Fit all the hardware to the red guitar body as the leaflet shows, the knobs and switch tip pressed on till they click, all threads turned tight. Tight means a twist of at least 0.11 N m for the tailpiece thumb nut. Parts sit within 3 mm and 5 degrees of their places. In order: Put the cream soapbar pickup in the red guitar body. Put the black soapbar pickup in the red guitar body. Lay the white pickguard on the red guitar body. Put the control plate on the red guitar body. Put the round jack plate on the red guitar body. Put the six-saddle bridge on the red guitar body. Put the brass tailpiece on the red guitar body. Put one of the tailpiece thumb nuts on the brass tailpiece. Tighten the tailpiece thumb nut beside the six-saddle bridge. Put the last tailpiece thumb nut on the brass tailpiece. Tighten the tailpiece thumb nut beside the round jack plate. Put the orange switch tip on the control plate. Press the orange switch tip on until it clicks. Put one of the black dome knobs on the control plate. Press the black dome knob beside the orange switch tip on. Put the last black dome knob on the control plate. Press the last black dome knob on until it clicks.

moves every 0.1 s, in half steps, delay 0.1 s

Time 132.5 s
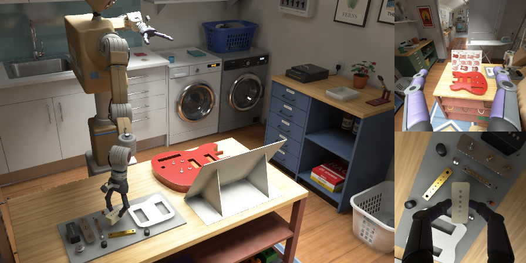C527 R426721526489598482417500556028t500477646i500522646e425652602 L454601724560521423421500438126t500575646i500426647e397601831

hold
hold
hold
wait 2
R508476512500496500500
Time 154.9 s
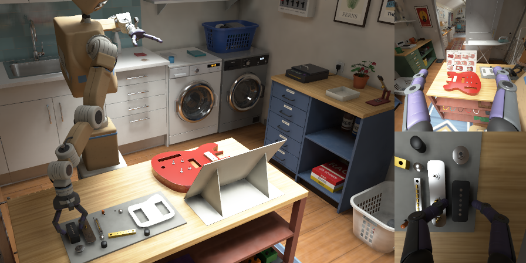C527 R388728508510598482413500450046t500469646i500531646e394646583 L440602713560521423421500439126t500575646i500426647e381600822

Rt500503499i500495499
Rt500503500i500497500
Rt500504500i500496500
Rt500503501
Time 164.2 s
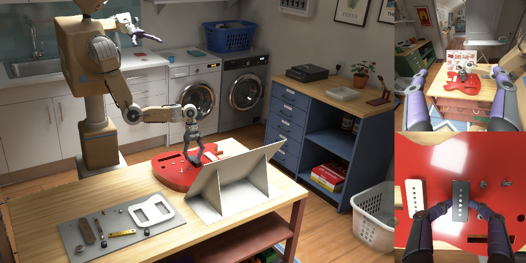C527 R502722627511598481414500449028t500478646i500522646e430661626 L440602713560521423421500439126t500575646i500426647e381600822

R501510502
hold
R501500504
hold
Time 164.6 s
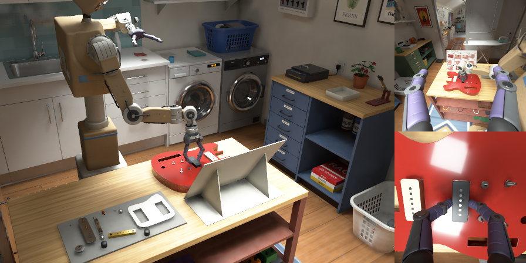C527 R502724627511598481414500449028t500478646i500522646e430661626 L440602713560521423421500439126t500575646i500426647e381600822

hold
R501500502t500511496i500483494
Rt500504499i500494499
Rt500499500i500501500
Rt500497500i500503500
Rt500495500i500505500
Rt500493500i500507500
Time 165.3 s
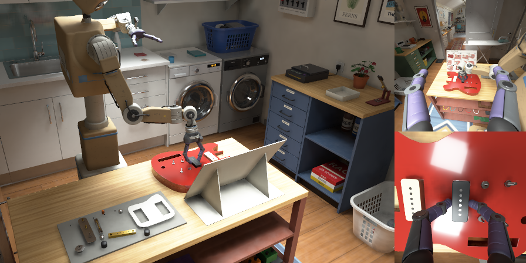C527 R502724627511598481414500449032t500476646i500524646e430661626 L440602713560521423421500439126t500575646i500426647e381600822

Rt500493500i500507500
Rt500494500i500507500
Rt500499500i500505501
Rt500499500i500503501
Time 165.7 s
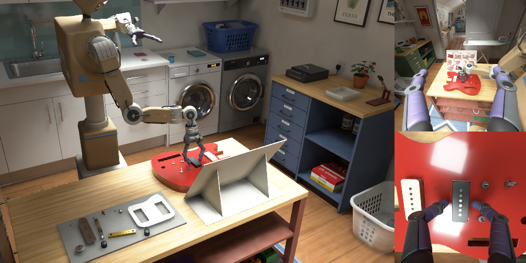C527 R502724627511598481414500449047t500467646i500531646e430661626 L440602713560521423421500439126t500575646i500426647e381600822

Rt500506499i500492499
Rt500511498i500483497
Rt500516496i500476493
Rt500497501i500505501
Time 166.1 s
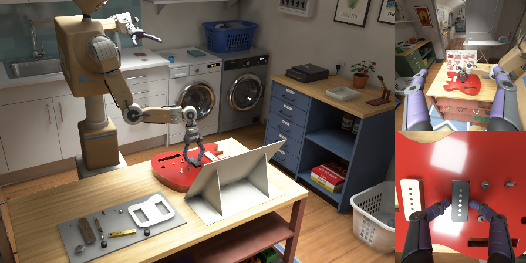C527 R502724627511598481414500449031t500475645i500523645e430661626 L440602713560521423421500439126t500575646i500426647e381600822

Rt500493502i500509502
R501498504t500492502i500511502
hold
hold
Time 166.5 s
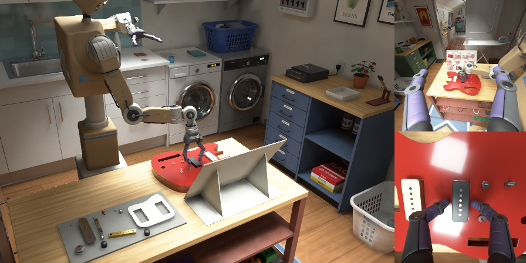C527 R502724627511598481414500449044t500469646i500530646e430661626 L440602713560521423421500439126t500575646i500426647e381600822

Rt500500499
Rt500501500
Ri500502501
hold
Ri500501501
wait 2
R501486504t500488500i500515500
R501468502t500476500i500530499
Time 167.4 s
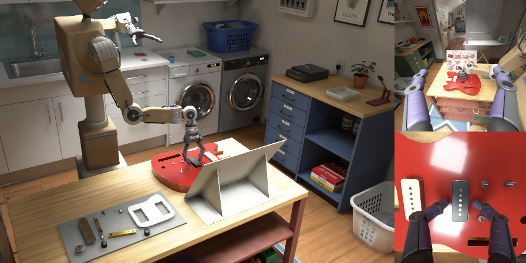C527 R502723627511598481414500449046t500469646i500531647e430661626 L440602713560521423421500439126t500575646i500426647e381600822

R496452493t500465499i500536498
R490446480498502501500t500467499i500531499
R478456448496502499500t500478499
R464470417495504497500t500491500
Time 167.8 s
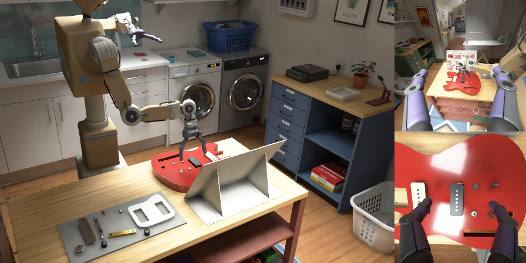C527 R501713624512597481414500450123t500430646i500570647e428661623 L440602713560521423421500439126t500575646i500426647e381600822

R453484393495504497500t500498500
R448494384493504498500
R445500381493502498500
R442500380493502498500
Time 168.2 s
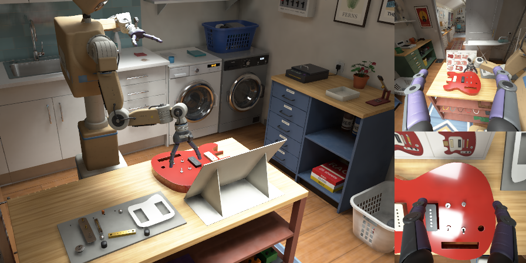C527 R490710600513596477412501452126t500425646i500574646e417663616 L440602713560521423421500439126t500575646i500426647e381600822

R441500382493502498500
R438500381494500500500
R437500383
R437502383496498499500
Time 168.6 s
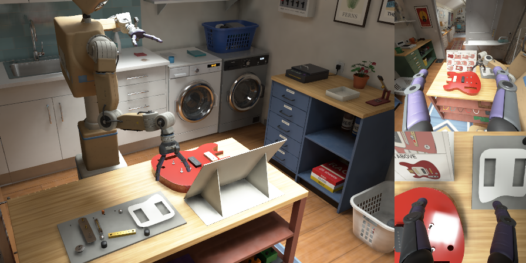C527 R477710573515596474412501452126t500425646i500574646e407664616 L440602713560521423421500439126t500575646i500426647e381600822

R436504386496498499500
R437510392496496501500
R448534411
R463556440498498501500
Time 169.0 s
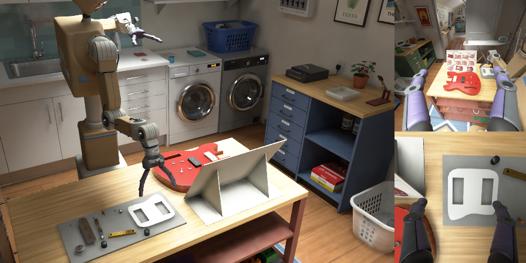C527 R463712548516595474414500450126t500425646i500574646e411665619 L440602713560521423421500439126t500575646i500426647e381600822

R480562469
R493554490
R501532502
R502512506
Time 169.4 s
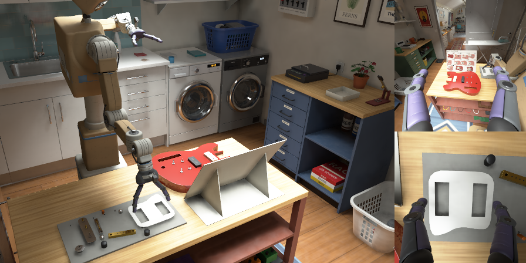C527 R459725542516595474414500449126t500425646i500574646e413664616 L440602713560521423421500439126t500575646i500426647e381600822

hold
hold
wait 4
R501496504
hold
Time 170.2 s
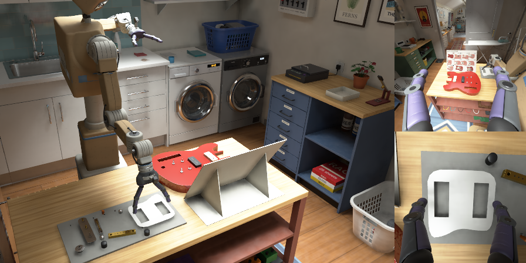C527 R459725542516595473414500449126t500425646i500574646e413664616 L440602713560521423421500439126t500575646i500426647e381600822

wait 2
Rt500499499i500501499
Rt500491495i500509496
Rt500482488i500519489
Rt500477483i500524484
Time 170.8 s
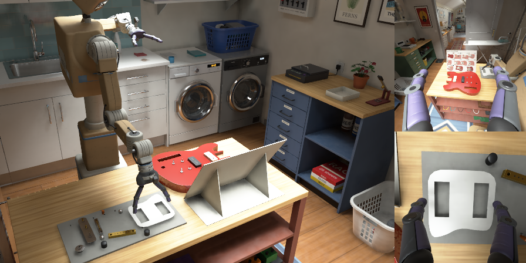C527 R459725542516595473414500449126t500423645i500576646e413664616 L440602713560521423421500439126t500575646i500426647e381600822

Rt500481485i500520486
Rt500490491
hold
Rt500499499i500502498
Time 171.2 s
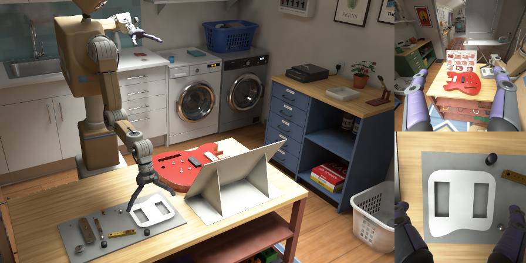C527 R459725542516595473414500449126t500399627i500600630e413664616 L440602713560521423421500439126t500575646i500426647e381600822

hold
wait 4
R495508506t500505504i500495503
R491520505500498500500
R493530504t500505504
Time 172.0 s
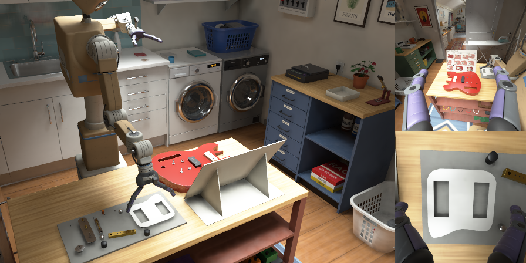C527 R458728542516595473414500449126t500402629i500597632e413664617 L440602713560521423421500439126t500575646i500426647e381600822

R497532505t500505503i500492505
R499532504t500501501i500499500
R501528504i500501499
R501516502
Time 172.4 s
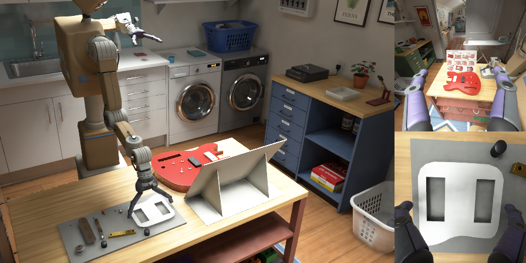C527 R458734542516595474414500449126t500405631i500593634e413664616 L440602713560521423421500439126t500575646i500426647e381600822

hold
hold
R499496504
hold
Rt500506505i500494504
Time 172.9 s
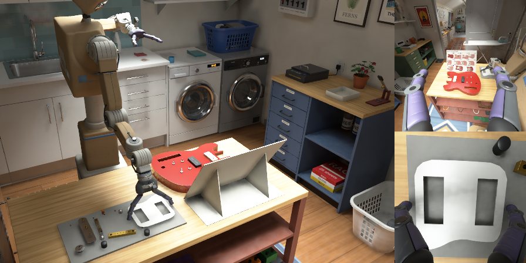C527 R458735542516595474414500449126t500404631i500595633e413664616 L440602713560521423421500439126t500575646i500426647e381600822

Rt500512509i500488508
Rt500509507i500492506
Rt500503502i500494503
Rt500503502i500492504
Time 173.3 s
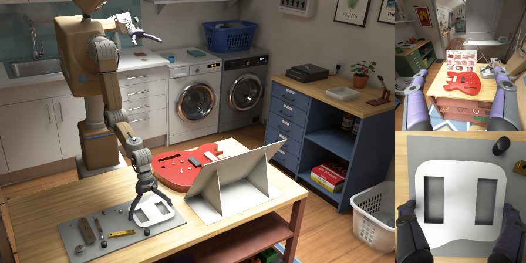C527 R458735542516595473414500449126t500411637i500589637e413664616 L440602713560521423421500439126t500575646i500426647e381600822

hold
Rt500506503i500490505
Ri500491505
R501500504
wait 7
R501492504
R501480504
R499464502e497498490
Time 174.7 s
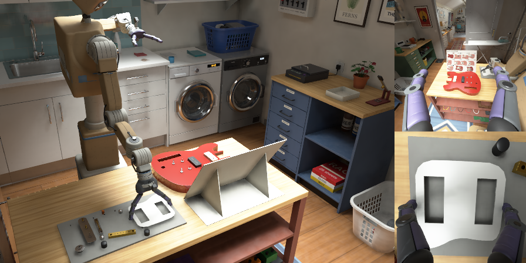C527 R458734542516595473414500449126t500412637i500588638e413664616 L440602713560521423421500439126t500575646i500426647e381600822

R499454502
R499466504
hold
hold
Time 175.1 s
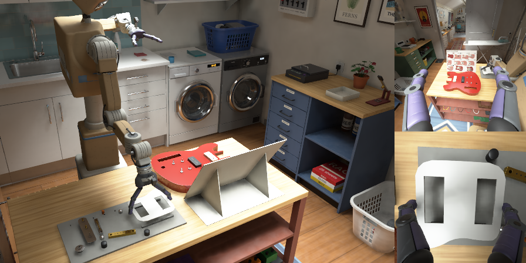C527 R458727543516595473414500449126t500412637i500588638e412664617 L440602713560521423421500439126t500575646i500426647e381600822

hold
hold
hold
hold
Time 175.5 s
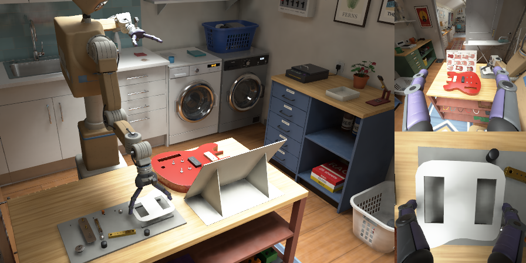C527 R458728542516595473414500449126t500412637i500588638e412664617 L440602713560521423421500439126t500575646i500426647e381600822

R502470506
R507442510
R521426529497500497500
R537426551493498496500
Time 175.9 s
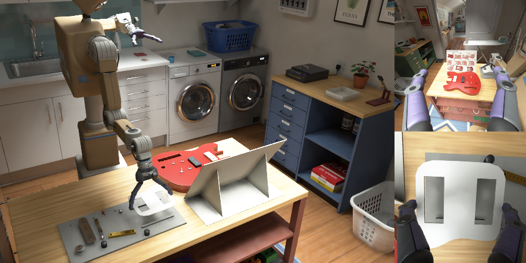C527 R459720544516595473414500449126t500412637i500588638e412664618 L440602713560521423421500439126t500575646i500426647e381600822

R558448579490498495500
R574474599490498495500
R580490611490496495500
R577496614492496494500
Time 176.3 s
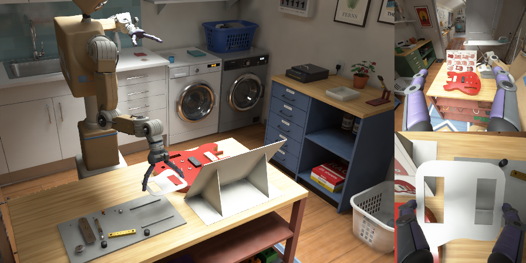C527 R474710564521591465415499447126t500412637i500588638e403665617 L440602713560521423421500439126t500575646i500426647e381600822

R574498618496498495500
R572498620499498496500
R570498621
R570496625502500499500
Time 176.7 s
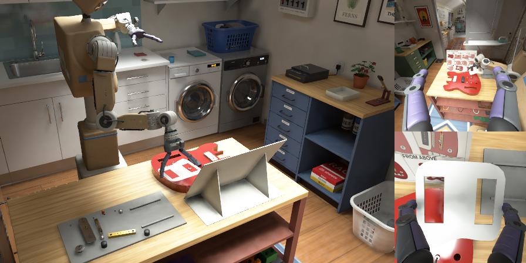C527 R488711585524590463416500446126t500412637i500588638e406662608 L440602713560521423421500439126t500575646i500426647e381600822

R565496624505500503500t500506504i500493504
R562496625506502505500
R558496629507502504500
R553500626512502505500
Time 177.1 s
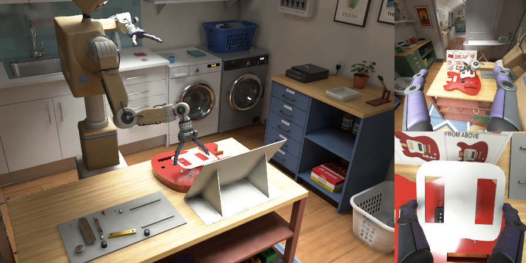C527 R501711611521591464415499448126t500412638i500588638e424659609 L440602713560521423421500438126t500575646i500426647e381600822

R544512610512502505500
R534526590510502505500
R521540561507500504500
R509544531504500501500
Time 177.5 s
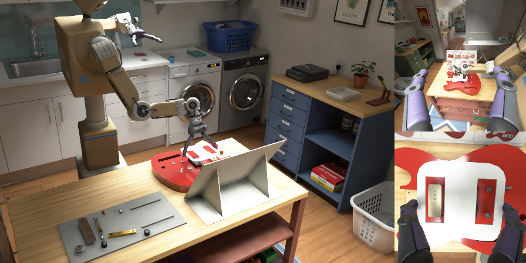C527 R510715632517594471414499449126t500413638i500588638e438657625 L440602713560521423421500438126t500575646i500426647e381600822

R504530511t500504502i500491504
hold
hold
hold
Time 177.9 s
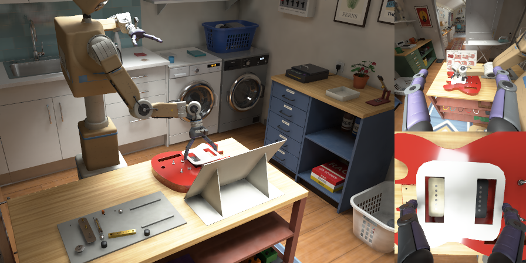C527 R511720634517595472414500449126t500412638i500588638e439657631 L440602713560521423421500439126t500575646i500426647e381600822

hold
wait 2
R498500501
hold
hold
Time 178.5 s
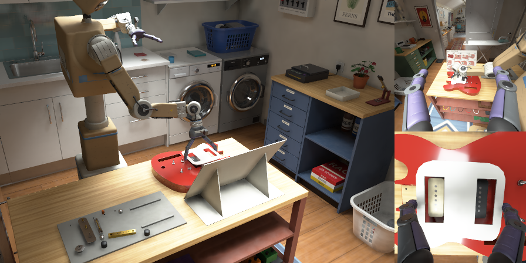C527 R510721634517594472414500449126t500412638i500587638e438658631 L440602713560521423421500439126t500575646i500426647e381600822

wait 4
R506512505501500502500
R509524503
R507520504
R504512505502498499500
